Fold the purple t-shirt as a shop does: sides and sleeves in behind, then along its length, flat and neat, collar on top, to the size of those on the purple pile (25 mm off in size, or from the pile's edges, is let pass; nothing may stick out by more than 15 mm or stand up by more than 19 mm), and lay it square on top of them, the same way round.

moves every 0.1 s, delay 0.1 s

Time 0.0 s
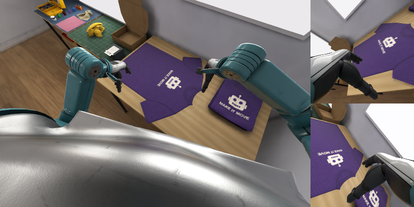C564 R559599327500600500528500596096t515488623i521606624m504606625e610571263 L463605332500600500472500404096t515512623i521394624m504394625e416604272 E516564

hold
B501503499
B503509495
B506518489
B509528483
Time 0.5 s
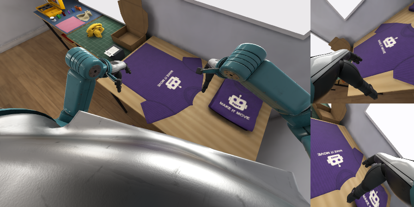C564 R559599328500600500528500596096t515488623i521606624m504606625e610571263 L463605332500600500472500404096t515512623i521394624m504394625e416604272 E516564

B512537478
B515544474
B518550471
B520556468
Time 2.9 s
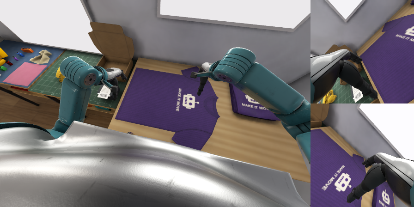C561 R551600331500600500520500598096t515488623i521606624m504606625e607572271 L455606328500600500480500402096t515512623i521394624m504394625e413605264 E511561

E454464
hold
hold
hold
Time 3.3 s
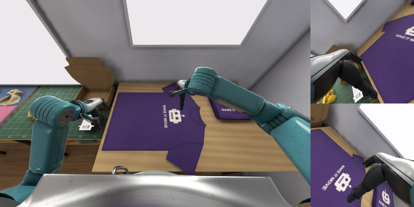C552 R532602337500600500501500600096t515488623i521606624m504606625e598574289 L438609316500600500499500400096t515512623i521394624m504394625e409608245 E500552

hold
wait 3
R500503500e498508499 L500503500e498502501
R500509500e495519498 L500510501e494506501
R500517500e494529498 L500518502499500500500e493513502
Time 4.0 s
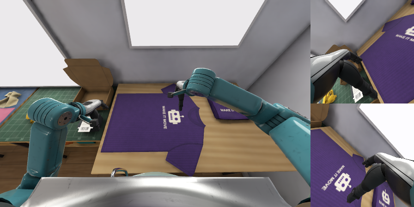C552 R531602337500600500501500600096t515488623i521606624m504606625e598575289 L438609315500600500499500400096t515512623i521394624m504394625e409608244 E500552

R500523501e494534498 L500525502e496519501
R500527501e494538497 L500531502498500500500e499523498
R500527500e494537497 L500533501498500500500e500523497
R500524500e495533499 L500529501498500500500e500522499
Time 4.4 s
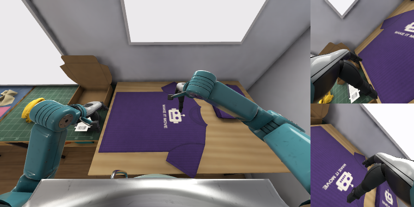C552 R531604335500600500501500600096t515488623i521606624m504606625e595581286 L438611314500600498499498400096t515512623i521394624m504394625e407607242 E500552

R500522500e496529501 L500526501498500500500e500522501
R500522500e496528501 L500525502e500522502
R500522500499500500500e496529501 L500526502498500500500e500522502
R500521500e495529501 L500526501498500500500e500521501
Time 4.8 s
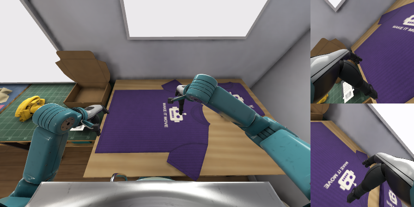C552 R531605332500600500501500600096t515488623i521606624m504606625e594585283 L438614311500600495499495400096t515512623i521394624m504394625e407607239 E500552

R500519500e496527502 L500524501498500500500e500521502
R500519500e496528502 L500525501498500500500e500521502
R500520500e495529501 L500526502498500500500e500521502
R500520500e495529501 L500526501498500500500e500521502
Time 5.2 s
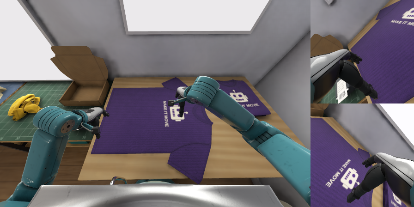C552 R531604329500600499501501600096t515488623i521606624m504606625e592588280 L438616309500600492499492400096t515512623i521394624m504394625e407607237 E500552

R500520500e494530501 L500526501498500500500e500521502
R500517500501500500500e493530502 L500523501e500521503
R499512499e491528504 L500517501499500500500e499520506
R500505499e491518502 L500508500e499512505
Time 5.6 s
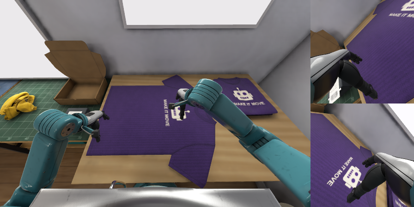C552 R531604326500600500501500600096t515488623i521606624m504606625e589592277 L438618306500599490499490401096t515512623i521394624m504394625e407607234 E500552

Re494508500
L500500500
hold
hold
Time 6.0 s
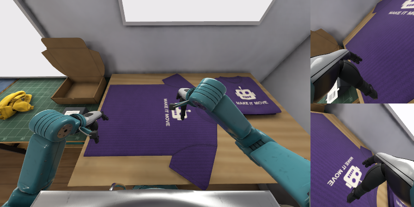C552 R531601324500600500501500600096t515488623i521606624m504606625e587594276 L438616304500599490499490401096t515512623i521394624m504394625e407607235 E500552

R502501502t500501500i500499500m500499500 L499500502t500499500i500501500m500501500
R505501504t500502501i500498501m500497500 L499499504t500498501i500502501m500503500
R509501509t500505501i500497501m500498500 L498498508501500500500t500495501i500503501m500502500
R513501513t500506501i500494501m500498500 L497497512502500500500t500494501i500506501m500502500
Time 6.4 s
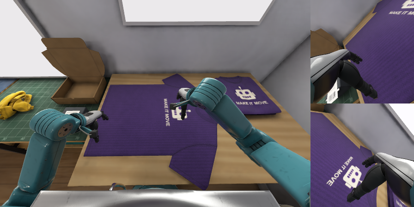C552 R532602325500600500501500600096t515489623i521604625m504605625e588594276 L438616305500599489499489401096t515511623i521396625m504395625e407607235 E500552

R518501518t500507501i500493501m500495500 L495496517503500500500t500494501i500507501m500505500
R522503521t500506500i500493500m500492500 L494496521503500500500t500494500i500507500m500508500
R526504525t500505500m500488500 L493496526503500500500t500495500m500512500
R528506527t500506500i500495500m500489500 L492496529504499500500t500494500i500505500m500511500
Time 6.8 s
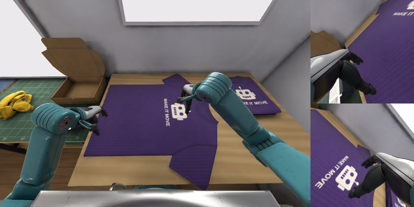C552 R539602332500600500501500600086t515497625i521596626m504600625e593592275 L436615312500600493499493400087t515504625i521404626m504400625e406607240 E500552

R528507528500499500500t500505500i500496500m500495500 L492497531t500495500i500504500m500505500
R527507528t500507500i500494500m500495500 L492498531503500500500t500493500i500506500m500505500
R527507527i500491500m500495500 L493499532503500500500t500495500i500504500m500505500
R525508526501500500500t500505500i500496500m500495500 L492500533503500500500t500495500i500504500m500505500
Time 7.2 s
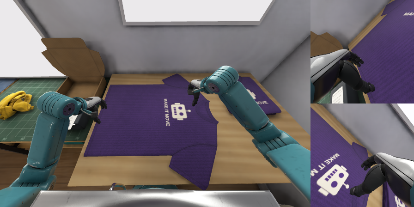C552 R551605343500600499500501600072t515504624i521590626m504590625e598589274 L432613325500600497500497400072t515497624i521410626m504410625e407605248 E500552

R524509525t500504500i500496500m500495500 L492500534t500496500i500504500m500505500
R523510525t500501500i500501500m500499500 L492501534t500496500i500504500m500503500
R522511525t500510500i500493500m500497500 L493503534t499500500i500499500m500501500
R522512524t500502500i500499500m500499500 L493505534t500490500i500505500m500503500
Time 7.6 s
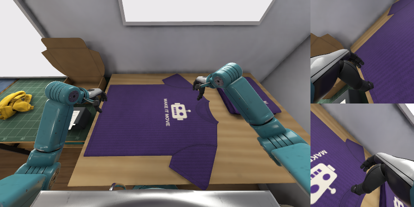C552 R561609354500600499500501600061t515509624i521585626m504584625e601586274 L429614339500600499500499400061t516491624i521415626m504417625e407602258 E500552

R521514523t500509499i500494499m500496499 L492507535t500498500i500502500m500501500
R520516523t500497500i500501500m499500500 L492510536t500493500i500505500m500503500
R519517522m500501500 L493512537t500503500i500500499m500499500
R517517521 L493514537i500499500
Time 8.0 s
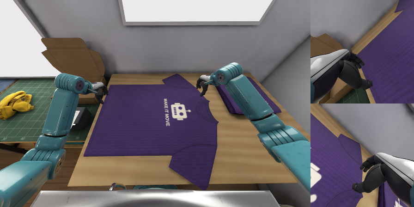C552 R570614364500600499500501600051t515515624i521580625m504581625e600585276 L426616354500600499500499400053t515486625i521418626m504418625e410599267 E500552

R515517519t500498500i500501500 L494514534
R513516517 L494514531i500499500
R511513514 L495512525
R508511510 L497509519
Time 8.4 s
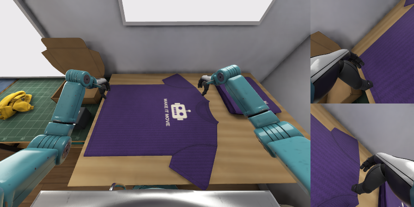C552 R577621372500600499500501600057t515511624i521583626m504583625e598584279 L424622369500600499500499400057t515489625i521417626m504417625e413594277 E500552

R505507507 L498506513
R503505504 L499504508
L499502504
hold
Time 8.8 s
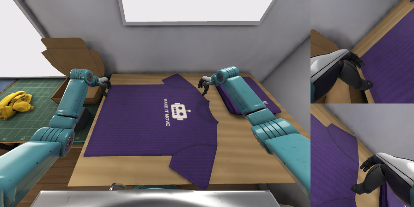C552 R580625376500600500500500600057t515510624i521583626m504583625e596583281 L423625375500600499500499400057t515489625i521417625m504417625e415591281 E500552

L500500500
hold
hold
R500502500 L500502500
R498504500 L500504500
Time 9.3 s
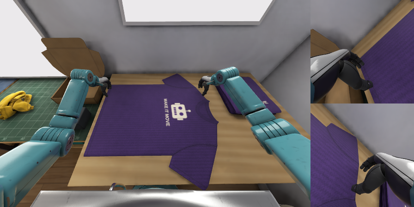C552 R580625376500600500500500600057t515510624i521583626m504583625e596583281 L423625375500600499500499400057t515489625i521417625m504417625e416591281 E500552

R496507500 L501507500
R496509500 L501509500
R496511500 L501510500
R496510500 L501510500
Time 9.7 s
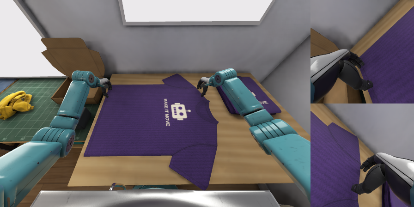C552 R579628376500600500500500600057t515510624i521583626m504583625e595584281 L423628375500600499500499400057t515489625i521417625m504417625e416592281 E500552

R496508500 L501508500
R497505500 L500506500
R498503500 L500503500
hold
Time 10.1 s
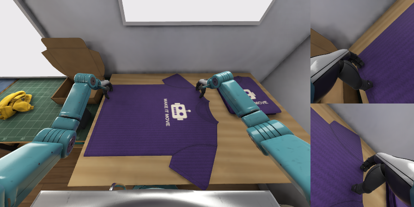C552 R577631376500600500500500600057t515510624i521583626m504583625e594585281 L423631375500600499500499400057t515489625i521417625m504417625e417592280 E500552

hold
hold
R500501500 L500501500
R500502500 L500502500
hold
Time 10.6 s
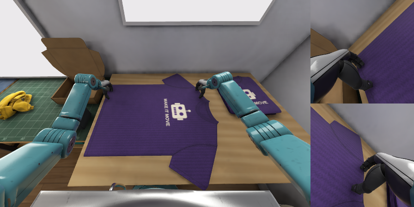C552 R577632376500600500500500600057t515510624i521583626m504583625e593585281 L423632375500600499500499400057t515489625i521417625m504417625e417592280 E500552

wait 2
R500501500 L500502500
R500502500 L500503500
Lm500499500
hold
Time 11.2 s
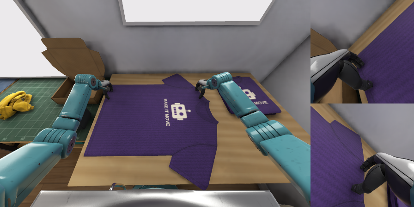C552 R577632376500600500500500600057t515511624i521583626m504583625e593586281 L423632376500600500500500400057t515489625i521417625m504418625e417592280 E500552

hold
R500502500 Lm499499501
Li500500501
R500502500 Lm499498501
hold
Li501500500m500498500
hold
Rt500502500i500498500m500498500 Lt500498500i501502500m500501500
Rt500510500i500494500m500497500 Lt500491499i500505499m500503499
Rt501521497i500488498m500494499 Lt501480497i500512498m500507499
Rt502527495i500483497m500491498 L500503499t502474495i499516497m500510498
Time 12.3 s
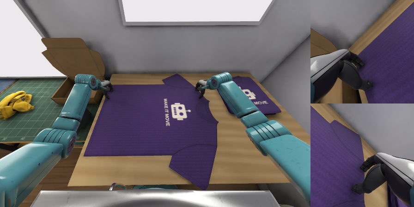C552 R577632376500600500500500600054t515512624i521581626m504582625e593586281 L423632376500600500500500400054t515487624i521419626m504418625e417593280 E500552

Rt501519496i500488498m500492499 Lt501483497i500512499
Rt500506499i500494500m500494500 Lt500495500i500506500m500506501
Rt499498501i500499501m500496501 Lm500504501
Rt499494502i500502501m500499501 Lt499506502i500499501m500501501
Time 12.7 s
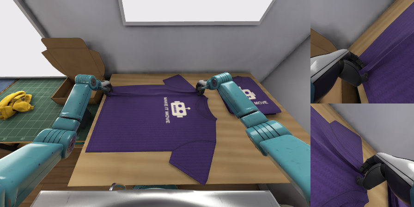C552 R577633376500600500500500600019t517535621i521567624m504572624e593586281 L423632375500600500500500400020t516466621i521433624m504428623e417593280 E500552

Rt499488503i500507501m500503501 Lt499511502i500494501m500496501
Rt499485502i500510501m500506500 Lt499515502i500491501m500493501
Rt499486502i500509501m500506501 Lt499513501i500491501m500493501
Rt500489501i500507501 Lt500511501i500492501m500494501
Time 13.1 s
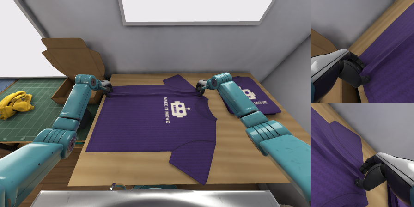C552 R577632376500600500500500600033t515525624i521572625m504574625e593586281 L423632375500600500500500400032t515475624i521429625m504427625e417593280 E500552

Rt500492500m500501500 Lt500508501i500494501
Rt500494500i500503500 Lm500497501
Rt500500501i500499500m500498500 Lt500499500i501500500m500501500
Rt500510499i500495499 Lt501489499i500505499m500502500
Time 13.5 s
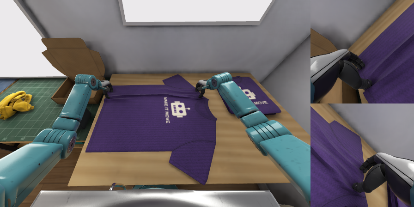C552 R577632376500600500500500600048t515515624i521578626m504577625e593586281 L423632375500600500500500400049t515486625i521423626m504423625e417593280 E500552

Rt501523496i500487498m500494499 Lt501477496i500513498m500506499
Rt503533491i499481496m500491497 Lt502469492i499519496m500509498
Rt503527492i499483496m500490497 Lt502473492i499518496m500510498
Rt501512497i500491498m500493499 Lt501488497i500510498m500507499
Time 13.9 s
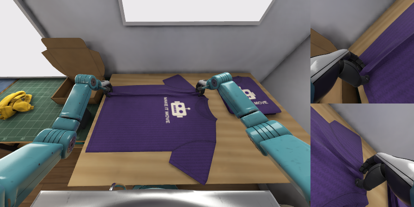C552 R577633376500600500500500600019t516535621i521566624m504571624e593586281 L423632375500600500500500400020t516466622i521434624m504428624e417593280 E500552

Rt499501501i500497500 Lt500500501i500502500
Rt499495502i500500501m500500501 Lt499506503i500499501m500500501
Rt499487504i500505502m500504502 Lt499514504i500493502m500496502
Rt498482504i501509502m500505502 Lt498519504i501490502m500495502
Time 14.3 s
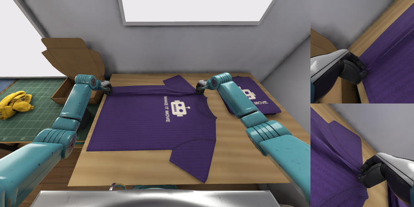C552 R577633376500600500500500600007t517541620i520561623m504565623e593586281 L423632375500600499500499400005t517458620i521440623m504435623e417593280 E500552

Rt499484503i501509501m500505501 Lt499517503i501489502m500495502
Rt499487502i501508501 Lt499513502i501491502m500495502
Rt499491501i500506501 Lt500509501i500493501m500496501
Rt499493501 Lt500506501i500494501
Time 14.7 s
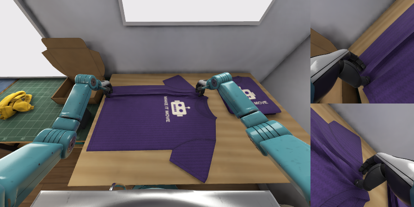C552 R577632376500600500500500600031t515524624i521570625m504571625e593586281 L423632375500600500500500400030t515476624i521431625m504431625e417593280 E500552

Rt500500501i500499500m500498500 Lt500500501i500498500m500499500
Rt501508499i500496499m500499500 Lt501488498i500505499m500503499
Rt502521495i499488497m500495499 Lt502476494i500513497m500507498
Rt503532490i499481495m500492498 Lt503467489i499520495m500511497
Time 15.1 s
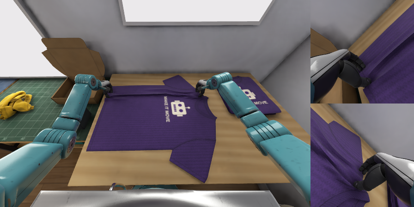C552 R577632376500600500500500600034t515522625i521571625m504570625e593586281 L423632375500600500500500400034t515478625i521430625m504429625e417593280 E500552

Rt503532487i499480493m500490496 Lt503470488i499519494m500511497
Rt502520491i500486495m500491497 Lt502483493m500508498
Rt501512495i500489497m500495499 Lt501488496i500510497
Rt501511496 Lt501491497i500509498m500503500
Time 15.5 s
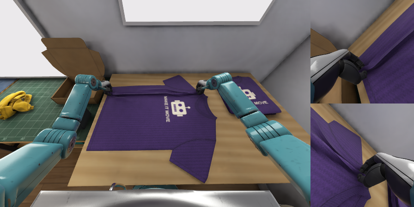C552 R577633376500600500500500600001t517544619i521560623m504561622e593586281 L423632375500600499500499400001t517457619i521441623m504439623e417593280 E500552

Rt501513495i499487496m500495499 Lt501492498m500503500
Rt501512495 Lt500493498i499508498m500504500
Rt501513495m500494499 Li499509497
Lm500504499
Rt501517492i500484494m501493497 Lt501489496i500511496m500505498
Rt503524487i499479491m501490495 Lt502479490i500518493m501509497
Rt503525486i499478490m501489495 Lt503475487i499520491m501510496
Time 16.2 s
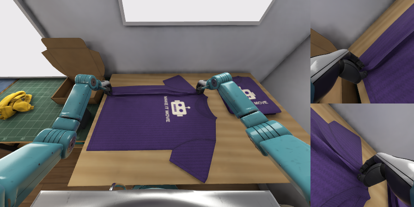C552 R577632376500600500500500600001t517544620i521560624m504560624e593586281 L423632375500600500500500400001t516457621i521442624m504441624e417593280 E500552

Rt503526486i501477490 Lt503473485i498522490m501511495
Rt504527485 Lt503471484i499523489m500511495
Rt503527485i500476489m500489495 Li501524489
Lm500511495
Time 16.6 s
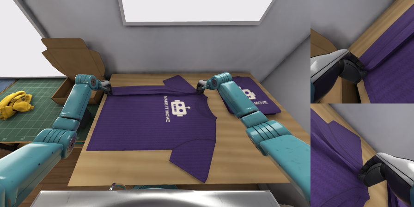C552 R577632376500600500500500600000t516545621i517560624m505559624e593586281 L423632375500600500500500400000t516457621i520442624m504443624e417593280 E500552

Rt504527484m500488495 Lt504470483i499525488m501512494
Rt503528484i500475489
Li497525488
hold
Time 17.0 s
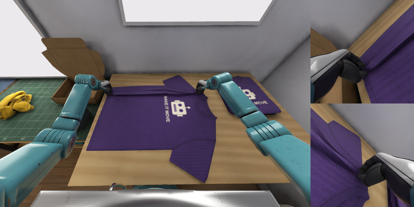C552 R577632376500600500500500600000t517545621i520560625m503558624e593586281 L423632375500600500500500400000t518457622i522442625m504443624e417593280 E500552

Ri501474488m502488494
Rt504529483
Lm500512494
hold
